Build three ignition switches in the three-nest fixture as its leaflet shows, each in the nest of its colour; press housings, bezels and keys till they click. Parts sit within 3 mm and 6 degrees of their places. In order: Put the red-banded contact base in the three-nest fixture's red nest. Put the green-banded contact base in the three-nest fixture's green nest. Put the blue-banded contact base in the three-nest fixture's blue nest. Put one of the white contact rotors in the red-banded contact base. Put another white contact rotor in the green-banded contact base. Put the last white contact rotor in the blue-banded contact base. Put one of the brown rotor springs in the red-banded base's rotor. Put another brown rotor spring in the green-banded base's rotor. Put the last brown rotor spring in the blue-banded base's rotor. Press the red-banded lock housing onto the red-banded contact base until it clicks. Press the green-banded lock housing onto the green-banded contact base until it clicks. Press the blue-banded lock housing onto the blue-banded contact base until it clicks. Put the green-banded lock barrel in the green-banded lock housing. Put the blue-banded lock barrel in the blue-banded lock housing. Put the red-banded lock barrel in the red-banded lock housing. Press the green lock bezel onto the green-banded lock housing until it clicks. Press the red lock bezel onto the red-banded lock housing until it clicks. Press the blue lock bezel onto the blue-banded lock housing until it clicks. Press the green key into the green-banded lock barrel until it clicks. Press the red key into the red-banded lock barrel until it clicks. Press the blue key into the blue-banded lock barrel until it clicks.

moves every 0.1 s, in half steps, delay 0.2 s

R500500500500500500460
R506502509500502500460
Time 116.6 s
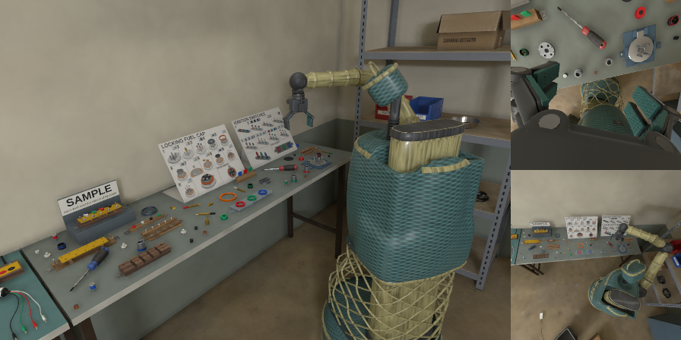C523 R548616665500600500596500527112e662569698

R513506522500504500460
R525510543500510500460
R537516564500518500473
R546520579500524500500
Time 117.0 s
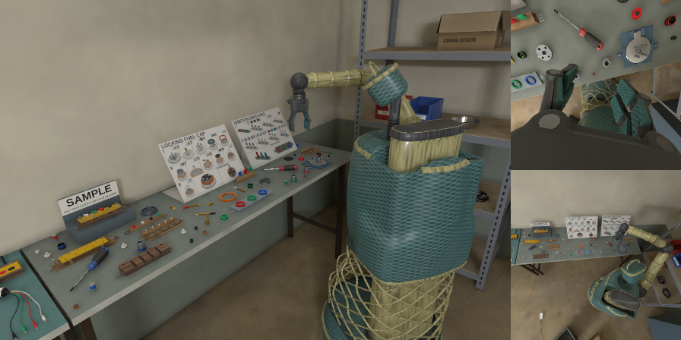C523 R550617669500600500597500525063e664569699

R552524585500528500500
R552530588500532500500
R553532586500536500500
R552534585500538500500
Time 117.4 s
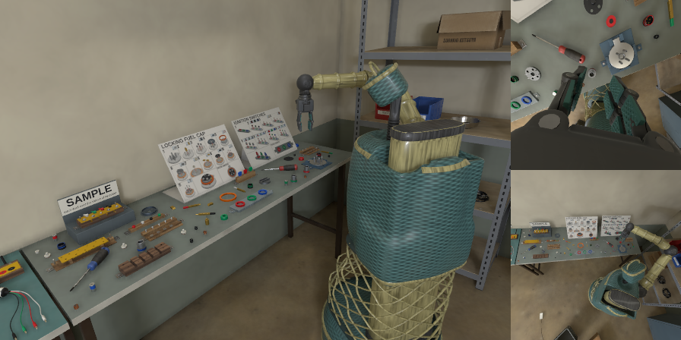C523 R562623689500600500600500502042e680574704

R550536584501540498500
R548544583501540498500
R548548580501540498500
R546554576503540500500
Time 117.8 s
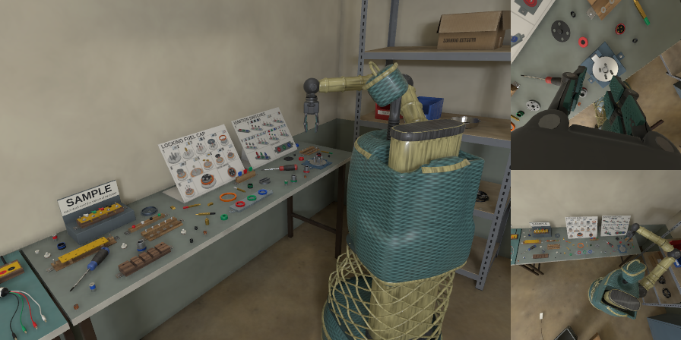C523 R572630706500600500597500476042e689577706

R543562574502538501500
R537572564500534500500
R533580557500532500500
R525582541503528500500
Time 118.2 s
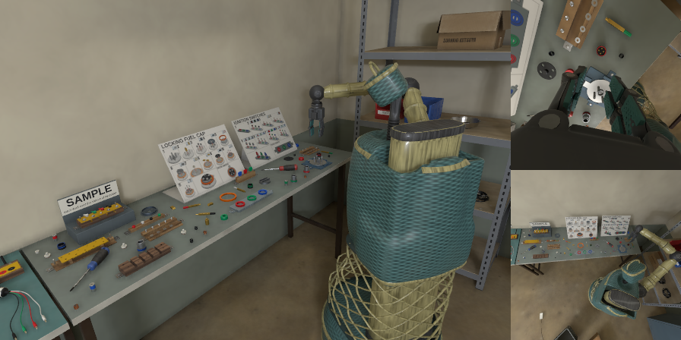C523 R582646725500600499584500446042e701585708

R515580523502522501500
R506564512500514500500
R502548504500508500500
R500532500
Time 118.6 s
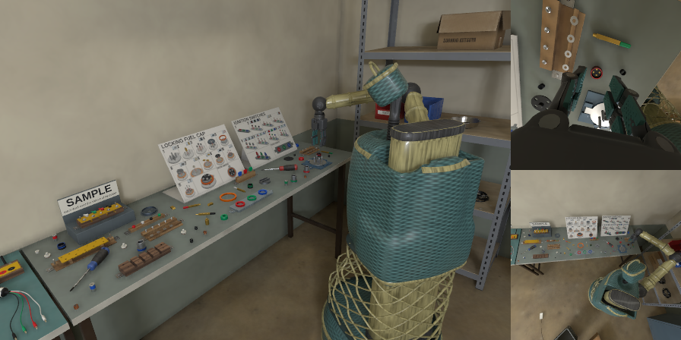C523 R586661731500600500574500433042e703590711

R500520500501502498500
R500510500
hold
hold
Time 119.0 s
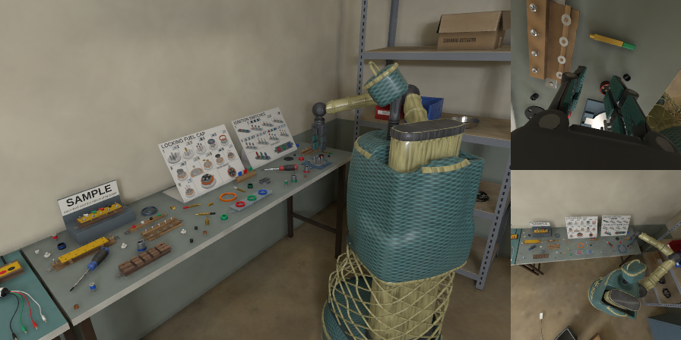C523 R586668731501600500572499430042e703593712

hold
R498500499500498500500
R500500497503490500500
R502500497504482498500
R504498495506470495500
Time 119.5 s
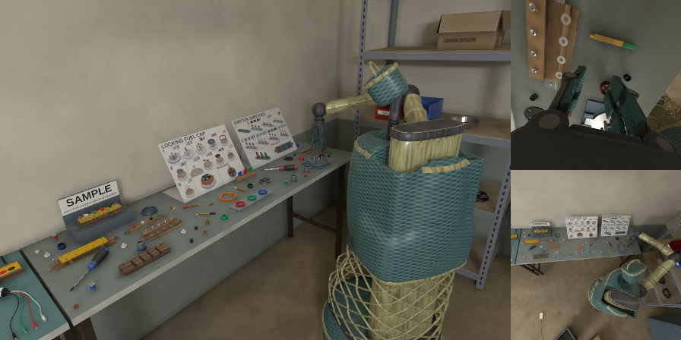C523 R586668731500600500572500431042e703593712

R503498492509460494500
R503498492512452494500
R504498495512450494500
R502498494514450495500
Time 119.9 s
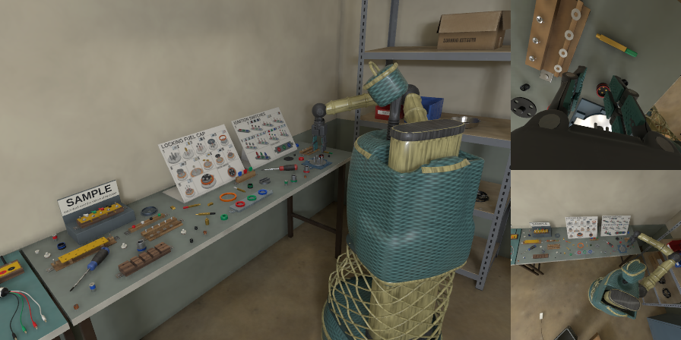C523 R587668730503600507588501452042e703592712

R503498492512452497500
R504502491511458498500
R506508489510464500500
R504518491506478499500e512514504
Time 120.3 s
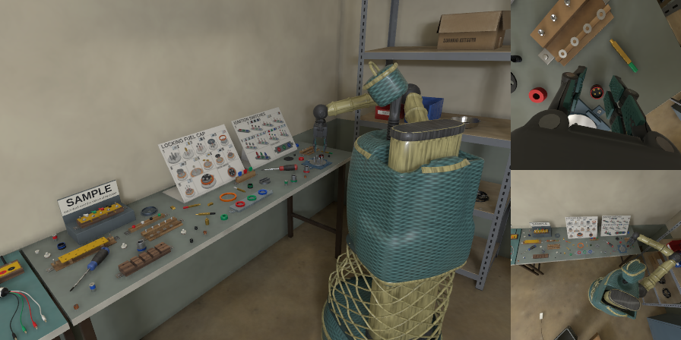C523 R588667729502599517599500488042e705592711

R502524494
R500524500
R501518498
R500508497
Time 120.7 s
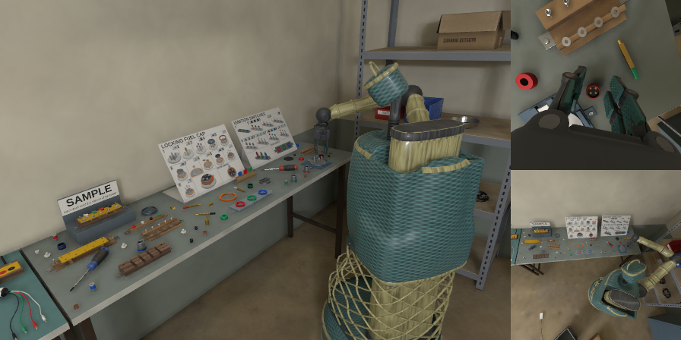C523 R589672727500598521600500502042e706594712

hold
hold
R500500500
R500500500500500500482
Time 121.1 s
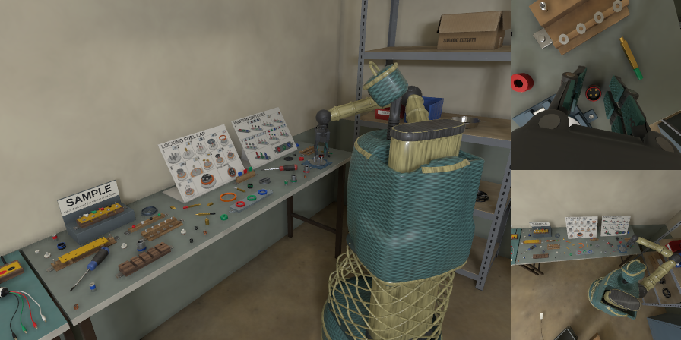C523 R589673727500598521600500501042e706595712

hold
hold
R500500500500500500494
hold
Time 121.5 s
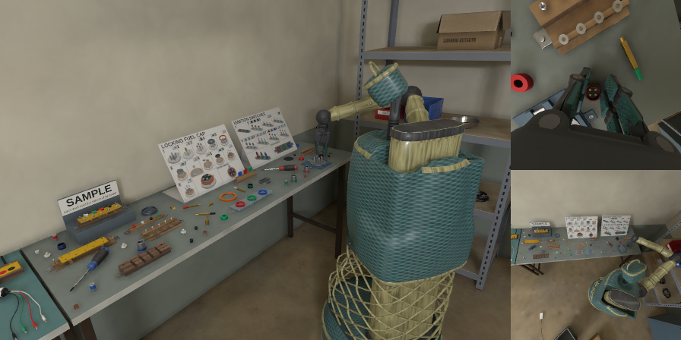C523 R589673727500598521600500501028e706595712

hold
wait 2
R500484500
R500466500
R498444499
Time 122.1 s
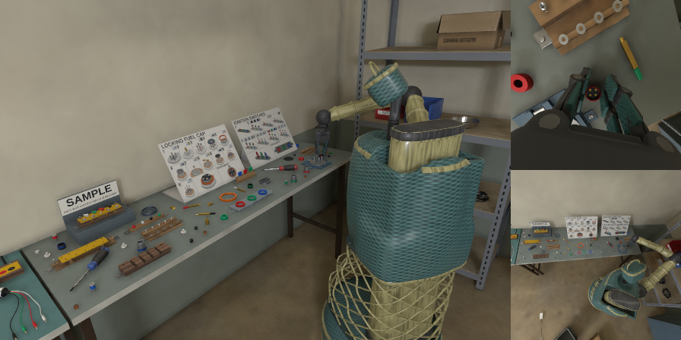C523 R589672727500598521600500501027e707594712

R498430499
R500422500
R500426500
R500440500
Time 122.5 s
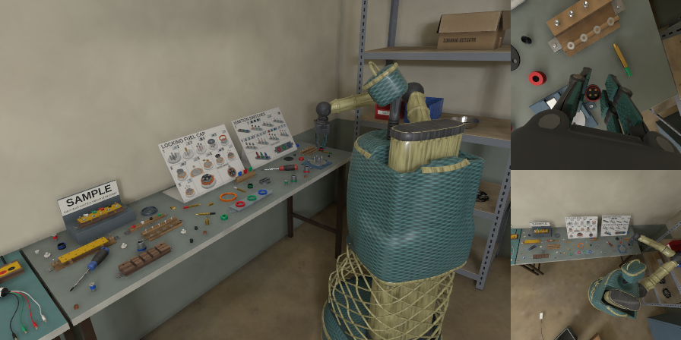C523 R589658727499598521600500501027e708588709

R497460500
R499480502
hold
hold
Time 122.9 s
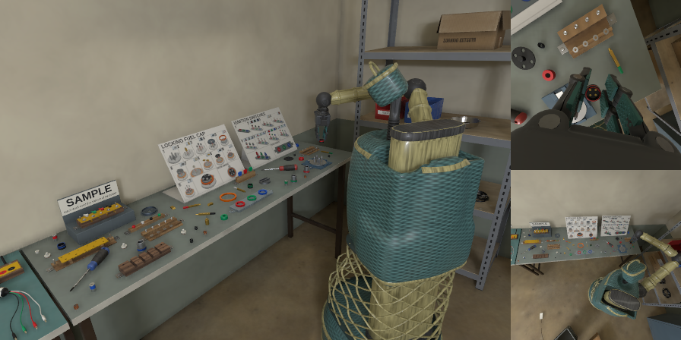C523 R589648727500598521600500501027e708584707

hold
hold
B495500494
B486500484
B477501472
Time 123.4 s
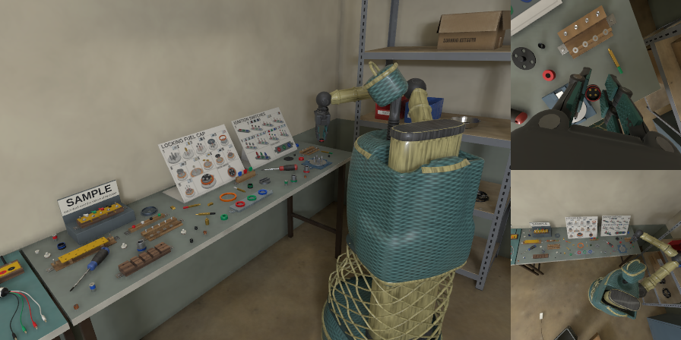C523 R590649727500598520600500501027e709584705

R504496495 B468501461
B459502452
B452502443
R502496497 B446503436
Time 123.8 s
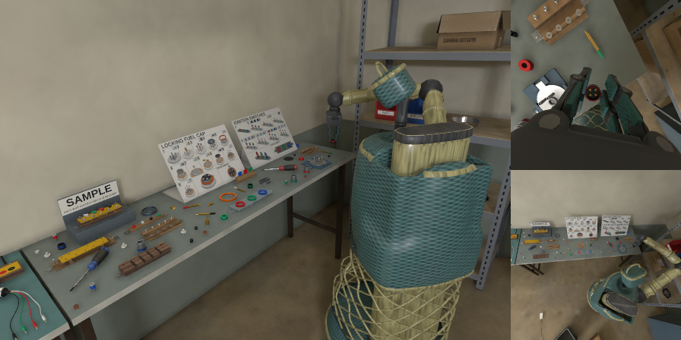C523 R612649718502598520599500489027e728584682

B440504429
B437504427
B435504425
B435505424
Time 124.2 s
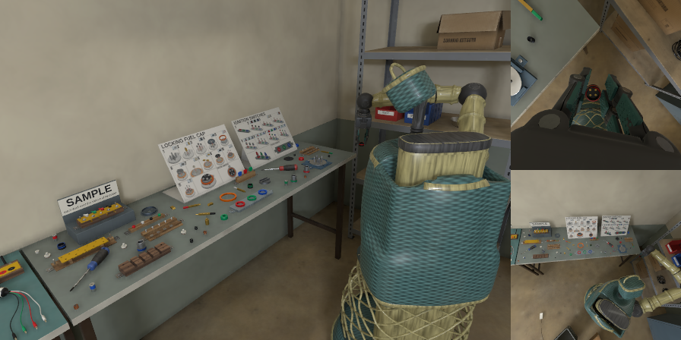C523 R651649693506598519595500469027e756584634

B437505425
B440504431
B443504435
B449503441
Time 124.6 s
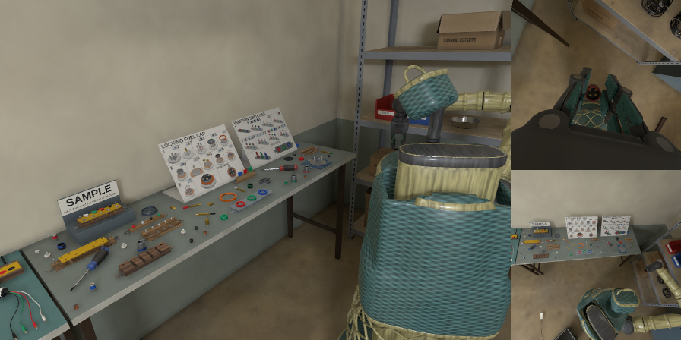C523 R682649663510598518586501450027e772584590

B455503449
R498502503 B464502458
R498500503 B473501470
B482501480
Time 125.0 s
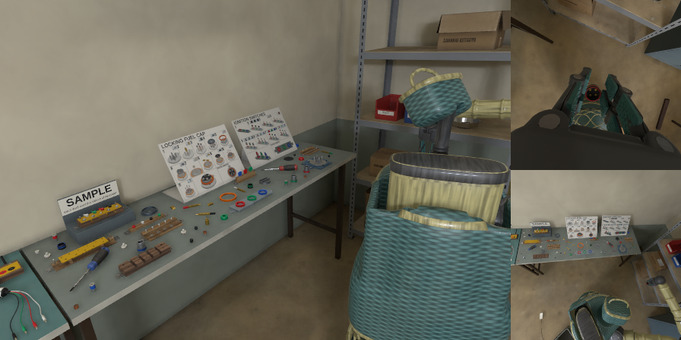C523 R704648629513598516575501434027e779584534

R498502503 B492501490
R498502503
B499501497
B498501495
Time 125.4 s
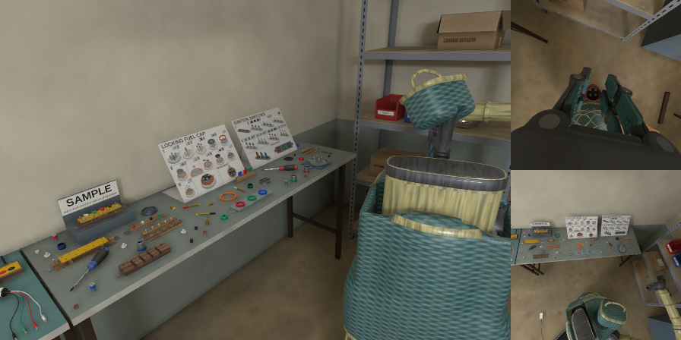C523 R706648622514598515573500432027e778584525

B498501495
B497501495
B496501494
B495501494
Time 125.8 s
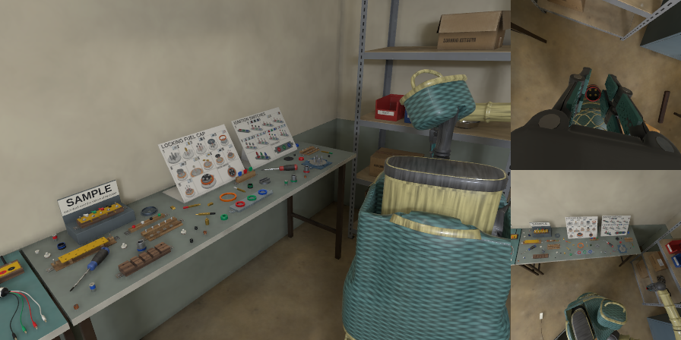C523 R708649620514598515572500431027e778584521

B494501493
B493501493
B492501492
B492501491
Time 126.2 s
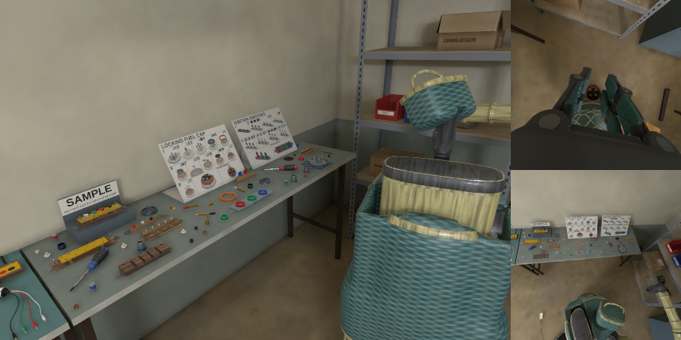C523 R710649616514598515571500429027e778584517

B491501491
B491501490
B490501490
B490501489
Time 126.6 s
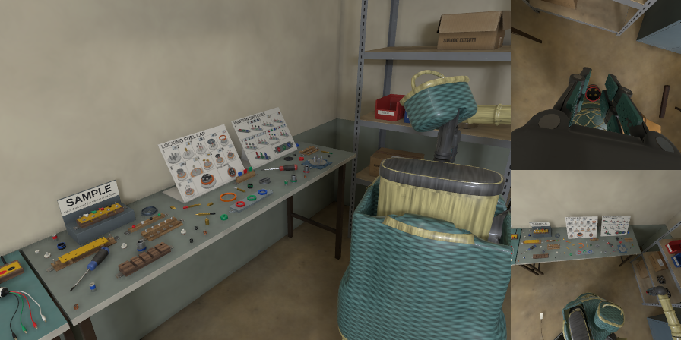C523 R713648609515598514568500427027e777584507

B490501490
B489501489
B489501489
B490501489
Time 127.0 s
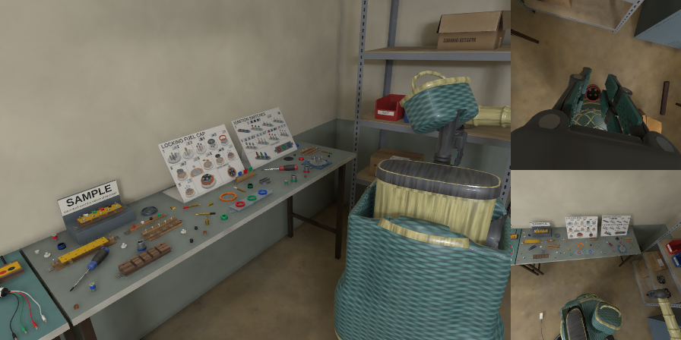C523 R716649602515598513565500424027e776584497

B490501489
B490501489
B490501490
B490501491
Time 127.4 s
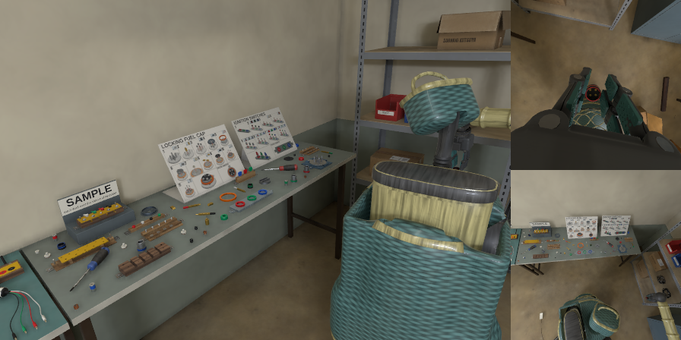C523 R718649594516598513562500422027e775584487

B491501491
B492501491
B492501491
B492501492
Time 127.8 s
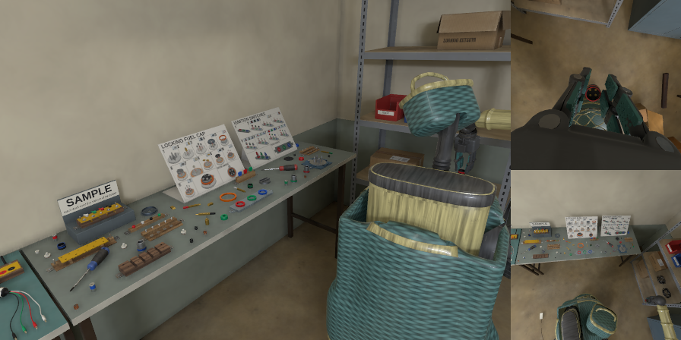C523 R720649588516598512560500420027e773584479

B493501492
B494501493
B494501493
B495501494
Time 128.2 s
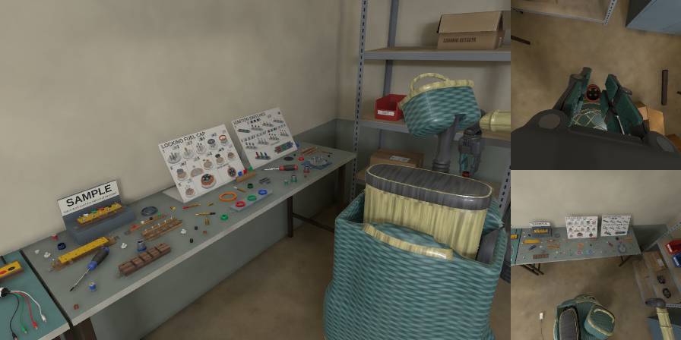C523 R722649582517598512558500418027e772584472

B496501495
B497501496
B498501497
hold
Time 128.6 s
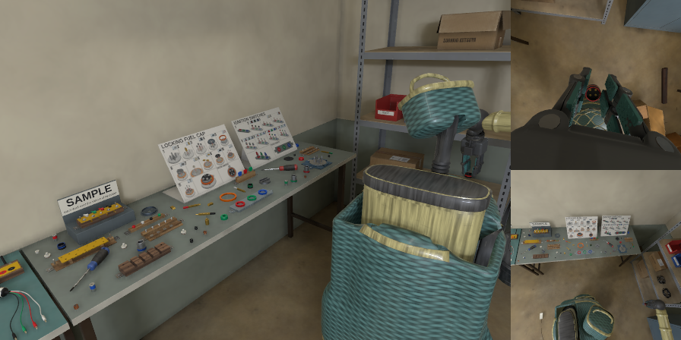C523 R722649579517598512557500418027e771584469

B500501498
hold
hold
hold
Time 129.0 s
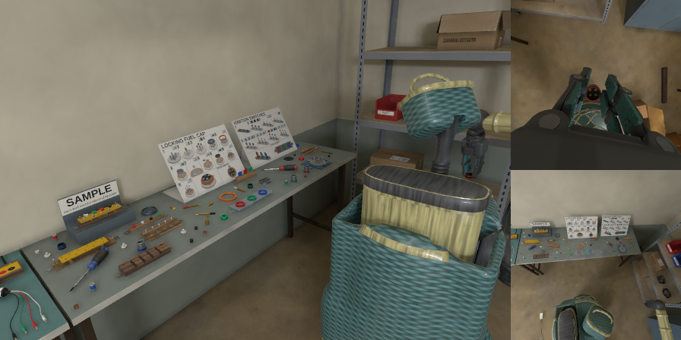C523 R722649579517598512556500417027e771584468

hold
B500500500
hold
hold
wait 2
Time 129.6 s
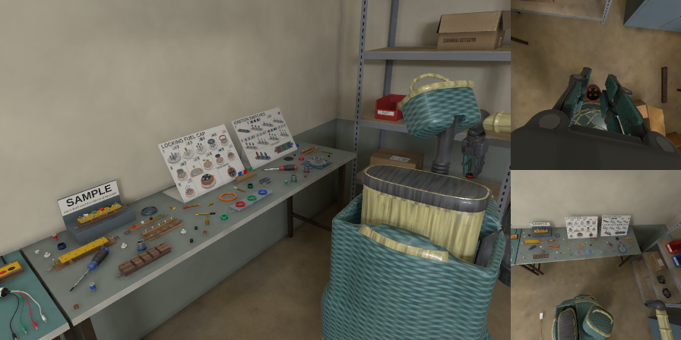C523 R722649579517598512556500417027e771584468

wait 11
B500500502
B500500507
B500500513
B500500520
B500500526
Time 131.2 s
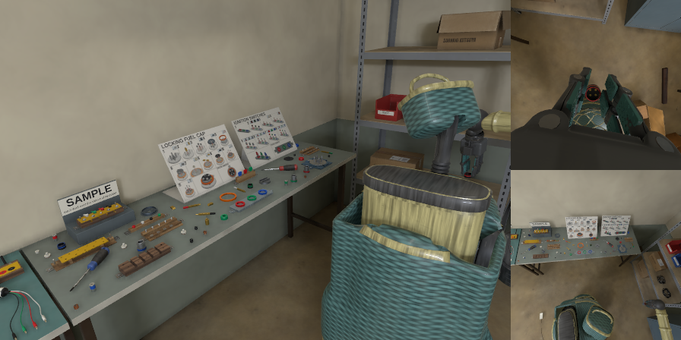C523 R721648580517598512557500418027e771584469

R499500502 B500500531
B500500537
R497500500 B500500543
B500500549
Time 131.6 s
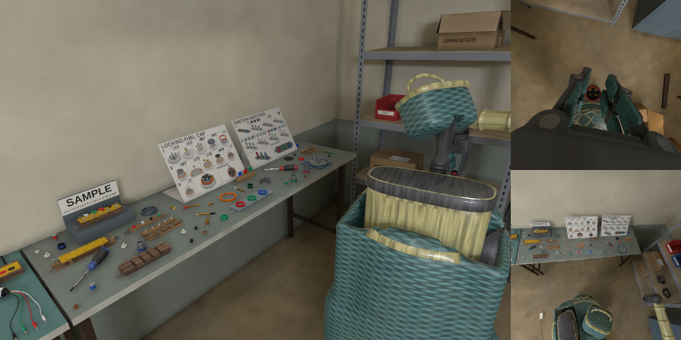C523 R707649591515598514565500424027e768584486

R496500502 B499500554
B499500558
B500500563
B500500567
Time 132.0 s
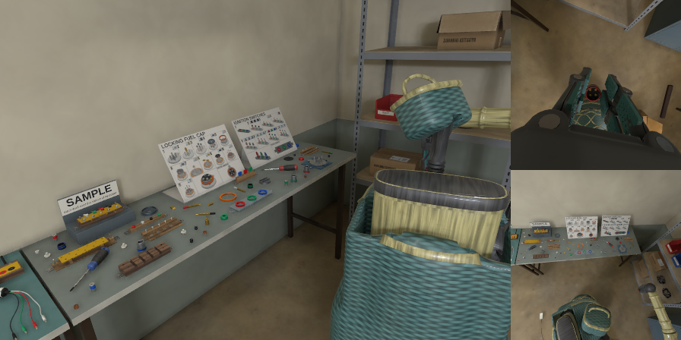C523 R682649605513598516577500436027e759584512

B499500570
B499500573
R498498499 B500500577
B500500579
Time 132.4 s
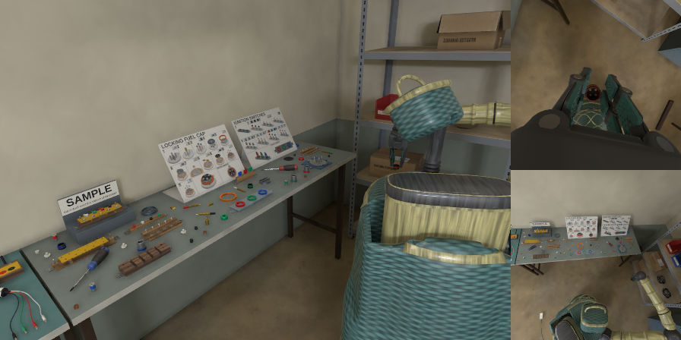C523 R647648617509598518589500454027e743584542

B499500580
R498498499 B499500582
B500500583
B500500583
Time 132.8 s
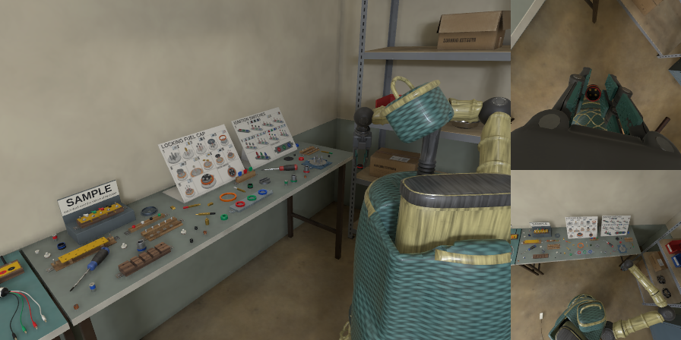C523 R605648621504598520597500477027e716584573

B499500584
B499500583
B500500583
B500500580
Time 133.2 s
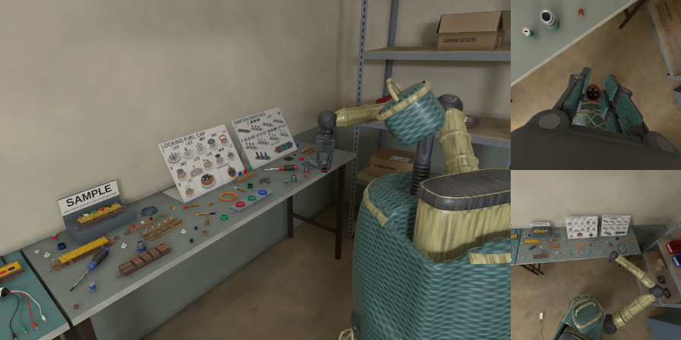C523 R561648614499598521600500503027e681584596

B499501578
B499501576
B500501575
B500501570
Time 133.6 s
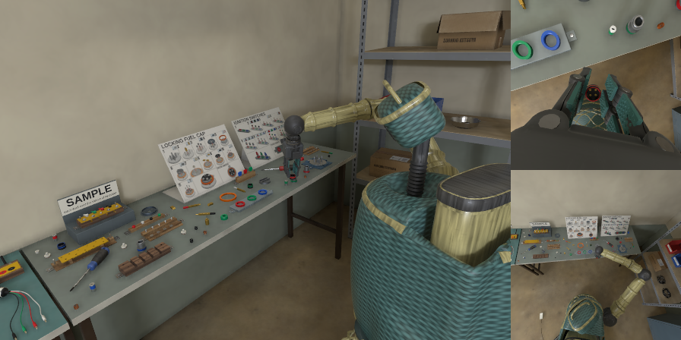C523 R523648597494598520596500527027e643584608

B499501567
B499501562
B500501559
R502500501 B500501554
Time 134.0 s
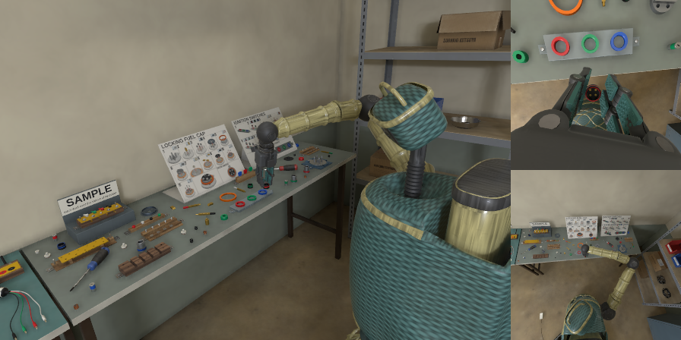C523 R494648576490598518589500546027e610584612

R502500501 B499501548
B499501543
B499501538
R500500500 B500501532
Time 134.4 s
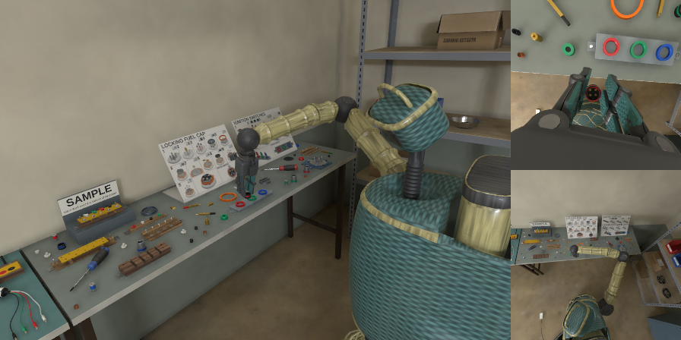C523 R478648559488598517581500558027e590584611

B500501526
R502500501 B499501520
B499501514
R502498501 B500501508
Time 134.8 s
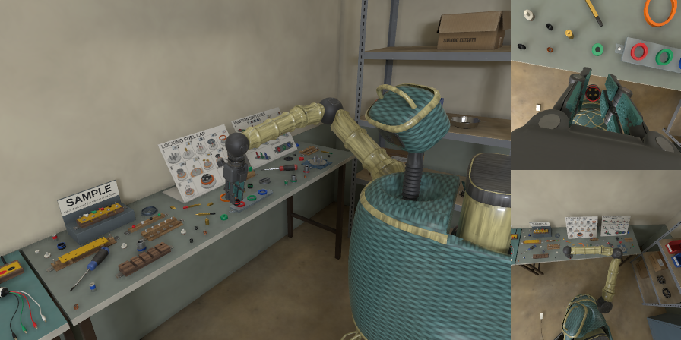C523 R468649546486598515575500566027e572584608

hold
hold
hold
hold
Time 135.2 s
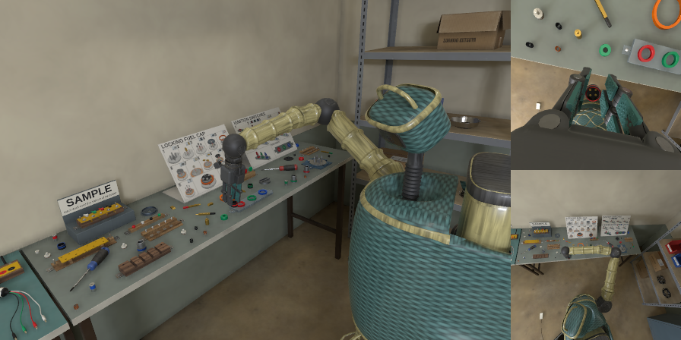C523 R467649544486598515574500567027e570584607

hold
R499504514500494500500 B500500500
R501510533500484500500
R500516554500468500500
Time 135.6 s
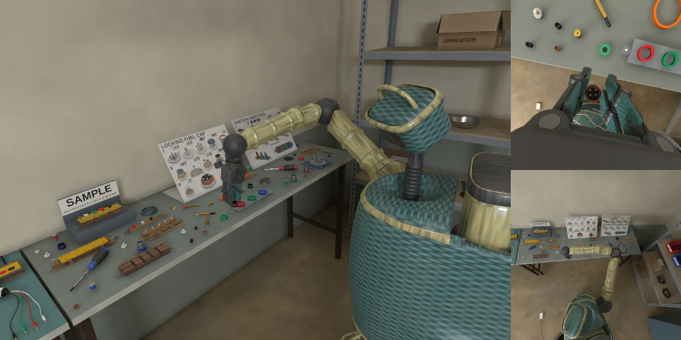C523 R467649545486598515573500568027e571584608

R499520569500454500500
R500522577500444500500
R500526577502440501500
R499526576500438503500
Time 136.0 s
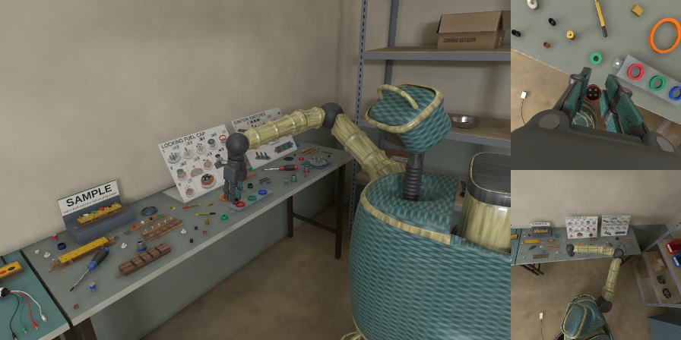C523 R467653560482598509547500588027e579593617

R498528573500438500500
R500532567500446500500
R499532559502456501500
R501528543502470501500
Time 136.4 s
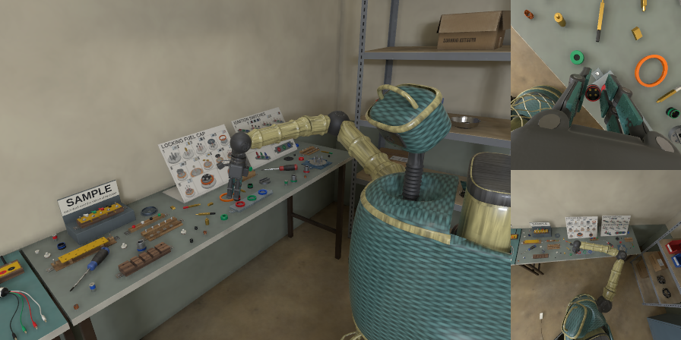C523 R467660576480598500503501600027e588605624

R501524526500484500500
R499520512500494500500
R499514502
R501508498
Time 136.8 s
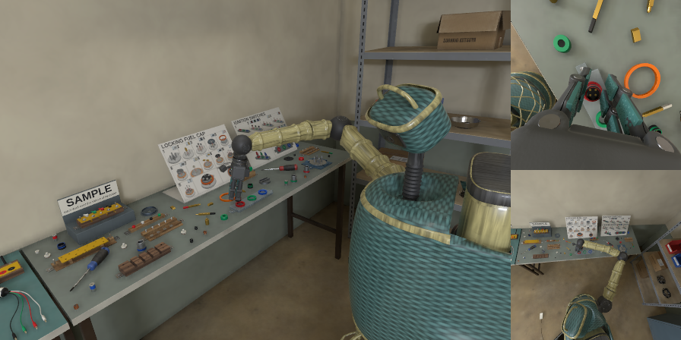C523 R467665583479598497488501599027e590609627

R501502498
hold
hold
hold
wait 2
